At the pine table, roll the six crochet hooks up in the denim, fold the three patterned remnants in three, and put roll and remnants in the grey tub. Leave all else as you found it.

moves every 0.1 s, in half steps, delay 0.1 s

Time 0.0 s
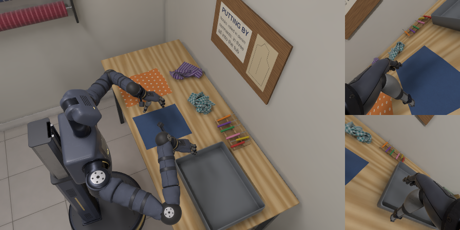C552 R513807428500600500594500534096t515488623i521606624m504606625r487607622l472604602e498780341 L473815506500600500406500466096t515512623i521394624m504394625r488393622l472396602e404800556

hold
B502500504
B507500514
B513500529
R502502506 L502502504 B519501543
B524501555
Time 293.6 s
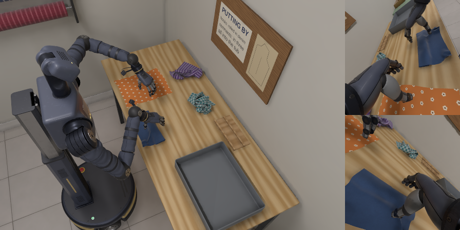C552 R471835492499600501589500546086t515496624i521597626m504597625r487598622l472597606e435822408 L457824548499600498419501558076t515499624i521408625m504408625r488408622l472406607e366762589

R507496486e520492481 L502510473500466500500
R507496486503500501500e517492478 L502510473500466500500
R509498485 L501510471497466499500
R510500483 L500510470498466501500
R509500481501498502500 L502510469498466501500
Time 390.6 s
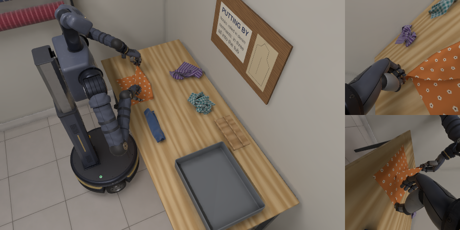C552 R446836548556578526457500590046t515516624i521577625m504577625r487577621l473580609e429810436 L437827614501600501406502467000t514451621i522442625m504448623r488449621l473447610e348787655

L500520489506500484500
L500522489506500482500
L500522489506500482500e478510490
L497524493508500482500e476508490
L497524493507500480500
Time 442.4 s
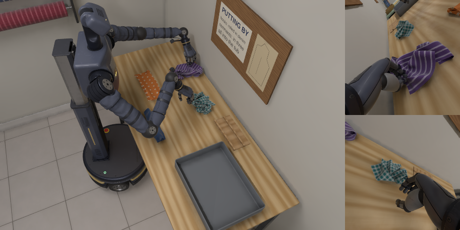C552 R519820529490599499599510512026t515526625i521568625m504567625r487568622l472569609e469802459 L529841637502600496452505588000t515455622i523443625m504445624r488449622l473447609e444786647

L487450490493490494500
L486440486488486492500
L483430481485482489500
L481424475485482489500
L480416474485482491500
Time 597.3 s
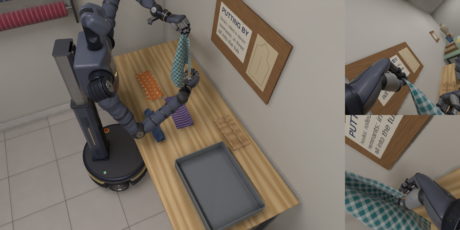C552 R526790560474501596596508526017t515531625i521563626m504565625r488563622l472565610e452818468 L518732572559570459442572539000t514459624i522449626m506451626r487453621l472451609e419695653

Rt500505500i500495500m500495500r500495500l500494500
Rt500505500i500494500m500495500r500495500l500494500
Rt500505500i500494500m500495500r500495500l501494500
Rt500506499i500494499m500495500r500495500l501494500
Rt500506499i500494499m500495500r500495500l500494500
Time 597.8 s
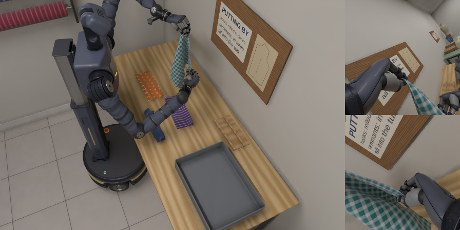C552 R526790560474501596596508526001t515540625i521554626m504557625r488555622l472555610e452818468 L518732572559570459442572539000t514459624i522449626m506451626r487453621l472451609e419695653

Rt500507500i500494499m500495500r500494500
Rt500502499i500493498m500495500r500494500
Ri499497499m500495500
Rt500507498i499495498m500499499
Rt502524493i498489496m500497498
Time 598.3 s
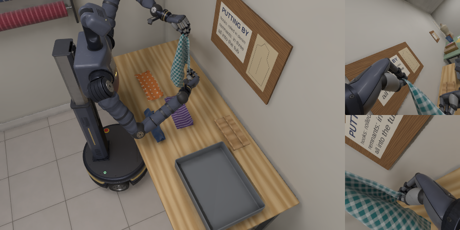C552 R526790560474501596596508526000t515539625i522552626m504550626r487547622l472550610e452818468 L518732572559570459442572539000t514459624i522449626m506451626r487453621l472451609e419695653

Rt504537485i498482492m501494496
Rt506542480i498477490m501491495
hold
Ri497477489
Rt506537480
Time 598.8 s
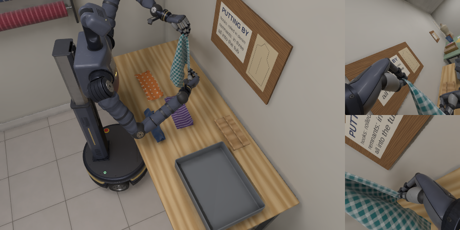C552 R526790560474501596596508526000t513546625i521553626m504552626r488547622l472550610e452818468 L518732572559570459442572539000t514459624i522449626m506451626r487453621l472451609e419695653

hold
hold
hold
hold
hold
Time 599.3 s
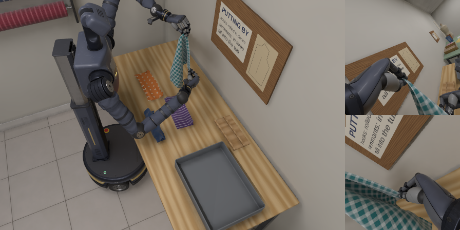C552 R526790560474501596596508526000t513546624i522553626m503553626r488547622l472550610e452818468 L518732572559570459442572539000t514459624i522449626m506451626r487453621l472451609e419695653

hold
R503496492496500495500 L498500501502502499500
R506490484491498493500 L499500503503502497500
R510484476486498488500 L499500503505502491500
R512482471483498485500 L496500502505502491500
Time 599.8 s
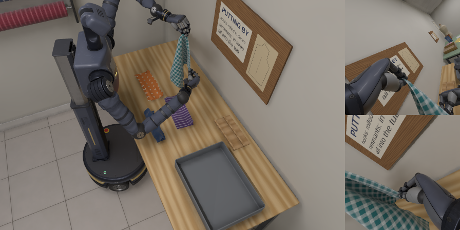C552 R527789559473505596596506526000t513547624i522553626m503553626r487547622l472550610e453817466 L518732573560569460444572541000t514459624i522449626m506451626r487453621l472451609e418696653

R513480469480498482500 L496502502505502491500
R512478467480496482500 L497502503507502491500
R513478469480496484500 L497502503507502491500
R514478470482498484500 L498502501507502491500
R512478471482498482500 L498506501507502491500
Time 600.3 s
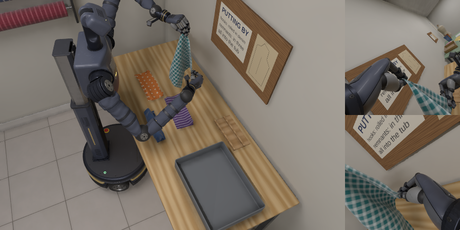C552 R530784550473526593596497529000t513547624i522553626m503553626r488547622l472550610e460810459 L517732573565566462451574546000t514459624i522449626m506451626r487453621l472451609e418698655

R510478472480496482500 L498506501505502491500
R510476472480496482500 L498506501504502490500
R510478472482496484500 L498508501506502489500
R511478474482498484500 L498510501507504491500
R511478474480498482500 L499510498507504491500
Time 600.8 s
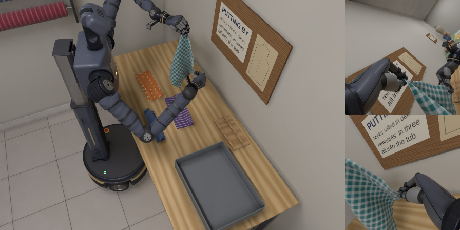C552 R533779542476546586593486533000t513548624i522553626m503553626r488547622l472550610e466802452 L517734574570562465459576551000t514458624i522449626m506451626r487453621l472451609e419701657

R511478474480496482500 L499512498505502491500
R511480474480496484500 L499514498505502491500
R509480475482498484500 L501514497507502491500
R507480475482498482500 L501516497507502491500
R508480477480496482500 L499516498505502491500e510520509
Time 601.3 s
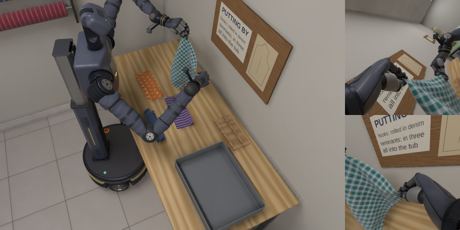C552 R537774535483564575590478538000t513548624i522553626m503553626r488547622l472550610e471794447 L518737573575558467467576556000t514458624i522449626m506451626r487453621l472451609e421705658

R508482477480496482500 L499518498505502491500e512526512
R508482477482498482500 L501518497507502491500e513526510
R508482477482498484500 L502520495506504489500
R508482477480498484500 L501520493506504489500
R507484480480496482500 L502522495505502491500e515522505
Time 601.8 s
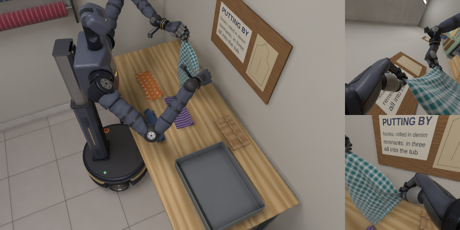C552 R539770528493578562585471545000t513548624i522553626m503553626r488547622l472550610e474787443 L518742573579553468475575561000t514458624i522449626m506451626r487453621l472451609e424711661

R505484481480496482500 L502524495505502491500e516526506
R507484480482498484500 L502524495507502491500e516528506
R506484482482498484500 L501524493507502491500e517526504
R506486482480496482500 L501526493505502491500e515526505
R505486481480496482500 L503528492505504491500e518526501
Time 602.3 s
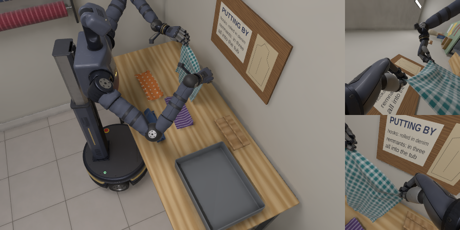C552 R541766522505588547578467553000t513549624i522553627m503553626r488547622l472550610e476781441 L519748571583547470482573566000t514458624i522449626m506451626r487453621l472451609e429717662

R504486483482498482500 L505528491506504489500e519530503
R504486483482498482500 L502528490506502489500e519534503
R504486483480496484500 L502528490505502491500e518534501
R505486485480496484500 L504528490505502491500e518534501
R503488486482498484500 L506528489507502491500e518536501
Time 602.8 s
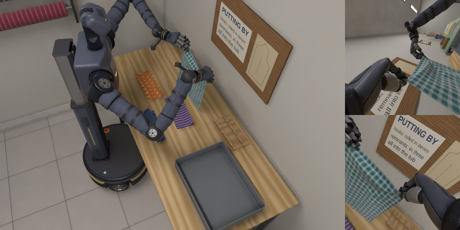C552 R543762517518593531571466561000t513549624i522553627m503553626r488547622l472550610e478775438 L520755569586542470490571570000t514458624i522449626m506451626r487453621l472451609e434725663

R502492488486498486500 L505524491505502491500
R501494493489498489500 L501518493502502495500
R500494496493500494500
L500502500502500499500
R500500500
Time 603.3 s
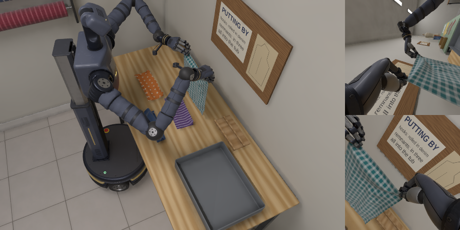C552 R544760514529594520566466566000t513549624i522553627m503554626r488547622l472550610e478772437 L521761566588537470496569573000t514458624i522449626m506451626r487453621l472451609e437731662

hold
hold
hold
hold
hold
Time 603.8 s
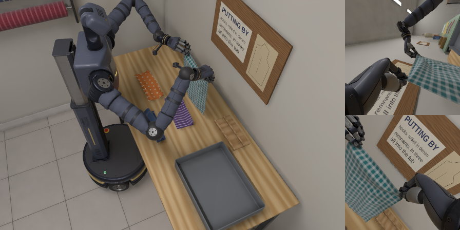C552 R544760514528594520567466566000t513549624i522553627m503554626r488547622l472550610e478772437 L521761567588538470496568573000t514458624i522449626m506451626r487453621l472451609e437731662

hold
hold
hold
hold
hold
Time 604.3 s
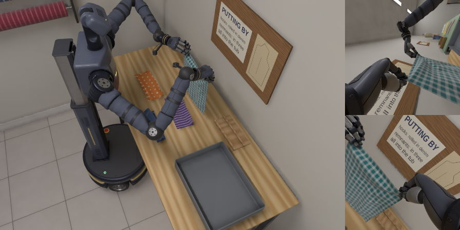C552 R544760514528594520567466566000t513549624i522553627m503554626r488547622l472550610e478772437 L521761567588538470496568573000t514458624i522449626m506451626r487453621l472451609e437731662

hold
hold
hold
hold
hold
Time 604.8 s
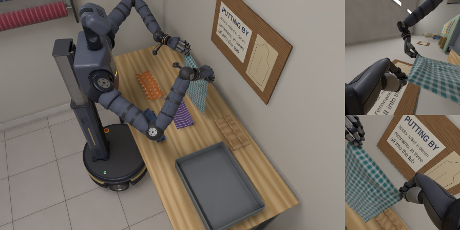C552 R544760514528594520567466566000t513549624i522553627m503554626r488547622l472550610e478772437 L521761567588538470496568573000t514458624i522449626m506451626r487453621l472451609e437731662

hold
hold
hold
hold
hold
R500508500 L500508500499498503500
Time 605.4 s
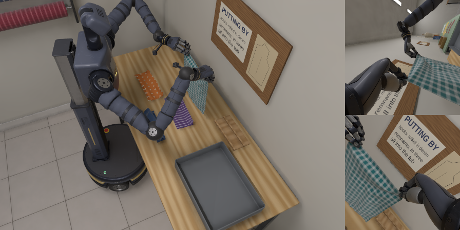C552 R544760514528594520567466566000t513549624i522553627m503554626r488547622l472550610e478772437 L521761567588538470496568573000t514458624i522449626m506451626r487453621l472451609e437731662

R500516500499498498500 L500518500498496505500
R500526500501496497500 L499530498498494510500
R502532499 L501536497498492512500
R502534499501498497500 L502536499499490513500
R503532501501496497500 L503534501497490514500
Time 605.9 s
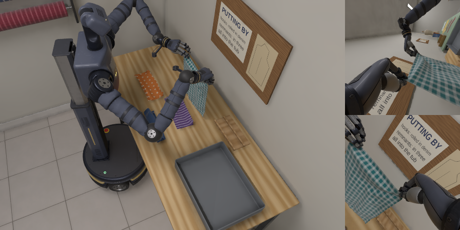C552 R545765514529593521565465567000t513549624i522553627m503554626r488547622l472550610e476775436 L521767566586543473488569572000t514458624i522449626m506451626r487453621l472451609e439731661

R503530503 L504530500497490514500
R505528502 L508528503498490512500
R513524505498502501500 L513524505498492510500
R522522510499504503500 L521520509498494510500
R530518514499506503500 L528518514498494510500
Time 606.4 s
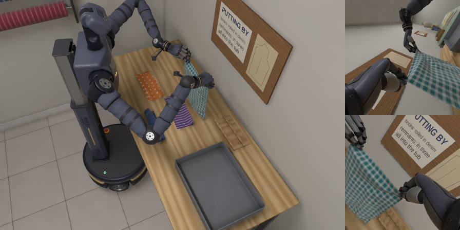C552 R546774514529593521564464568000t513549624i522553627m503554626r488547622l472550610e474779436 L523775567583552480474568568000t514458624i522449626m506451626r487453621l472451609e444731658

R533518517497506503500 L533518517498492510500
R535518516497504503500 L535518516498492510500
R534518514498504505500 L534518514498494510500
R530520514498506505500 L529518512499494509500
R525522513497506503500 L526520511500492511500
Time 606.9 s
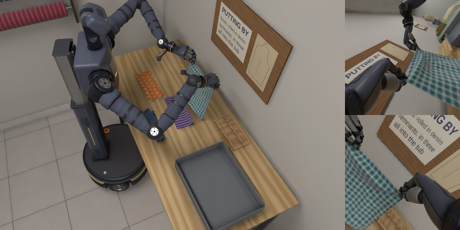C552 R555779518526595518568468566000t513549624i522554627m503554626r488547622l472550610e478779443 L532781571579559483464567565000t514458624i522449626m506451626r487453621l472451609e447732656

R524524510497506503500 L524524510498492512500
R521526509498506505500 L521526509498492510500
R519528509498506505500 L518528508498492510500
R519528509498506505500 L519528509498492512500
R520530507498508505500 L519528509498492512500
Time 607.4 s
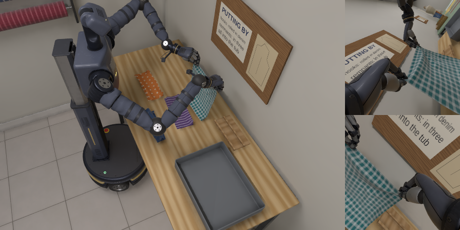C552 R561786521523596515573473562000t513549624i522554627m503554626r488547622l472550610e481780449 L538788574574566488453564561000t514458624i522449626m506451627r487453621l472451609e451732653

R518532508498508505500 L518530508498492510500
R516534508495506504500t506534482 L516532508498492510500
R516534508495506504500 L516534506498492512500
R516534506498506505500 L516534506498492512500
R513534505498506505500 L513534505498492510500
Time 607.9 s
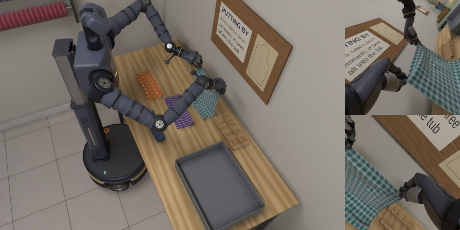C552 R566795524518598511578479559000t513549624i522554627m503554626r488547622l472550610e483781455 L543796576567573491443560556000t514457624i522449626m506451627r487453621l472451609e455734649

R509530505497506503500 L509528505499494507500
R505520502499504503500 L506520504499496507500
R503510501 L503510501
hold
hold
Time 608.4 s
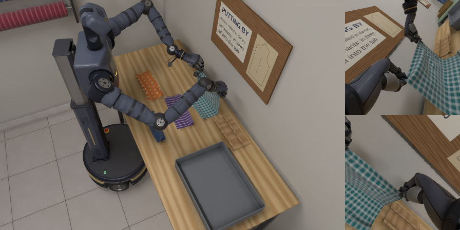C552 R569802525515598509581482556000t513549624i522554627m503554626r488547622l472550610e483782458 L545803577562578493436556552000t514457624i522449626m506451627r487453621l472451609e458736647

hold
hold
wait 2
R497492497 L492498497
R492486497 L484498494
R487484495 L476500490
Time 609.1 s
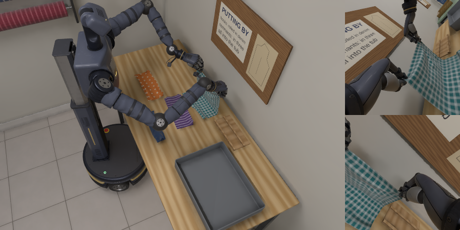C552 R568801524515598509581482556000t513549624i522554627m503554626r488547622l472550610e483782458 L544803576562578493436556552000t514457624i522449626m506451627r487453621l472451609e458735647

R484488492498502501500 L472500490
R481498491499504503500 L472504490501500502500
R481508491497504503500 L474510489500502504500
R480518489498504505500 L476514488500502504500
R478524490500504504500 L476518490500502504500
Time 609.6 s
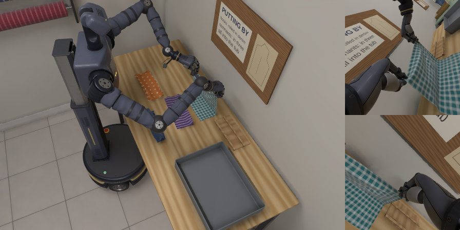C552 R563800522514599507583484554000t513549624i522554627m503554626r488547622l472550610e482783455 L537804574561579492436555553000t514457624i522449626m506451627r487453621l472451609e458735647

R478530488499504503500 L476522490502504504500
R478530488497504503500 L479524491502504504500
R476532490498504505500 L479524491500502504500
R476532490498504505500 L476524490500502504500
R478530490 L476522490500502504500
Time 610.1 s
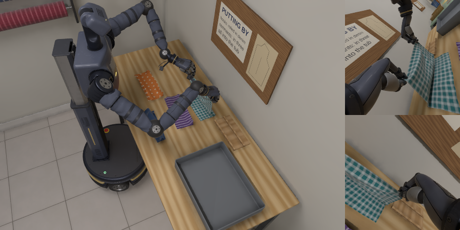C552 R557808520510599506585488551000t513549624i522554627m503554626r488547622l472550610e478787451 L531811571558581491435553555000t514457624i522449626m506451627r487453621l472451609e458737647

R478526490498502505500 L478522490500502504500
R478524490496502506500 L478522490500504504500
R478524490494502507500 L477522492502504504500
R479524491495500509500 L477520492502502504500e505502496
R479524491497500508500 L477522492500502504500e505504496
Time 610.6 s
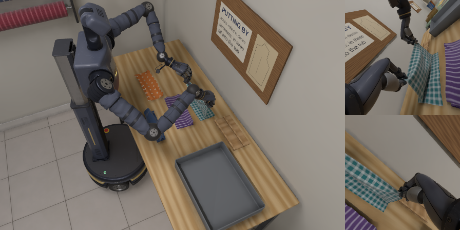C552 R551816517505600502586494550000t513549624i522554627m503554627r488547622l472550610e474790448 L525817568555583490435550557000t514457624i522449626m507451627r487453621l472451609e459740647

R480524489497500508500 L479522491500502504500
R478526490497500508500 L478524490502504506500
R478526490497500508500 L478522490502504506500
R481524491496500506500 L479522491500502504500
R484518492496500506500 L482518492499502503500
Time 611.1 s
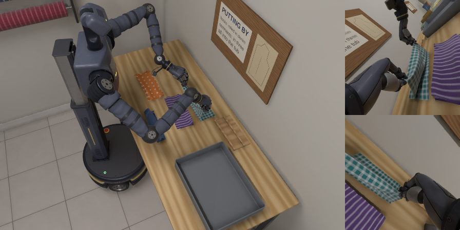C552 R544823514498600499586502550000t513550624i522555627m503554627r488547622l472550610e471793445 L518824565551585489434547559000t514457624i522449626m507451627r487453621l472451609e460743645

R487514495 L487512495501502502500
R495508498499502503500 L493506499
hold
R500498500498500501500
hold
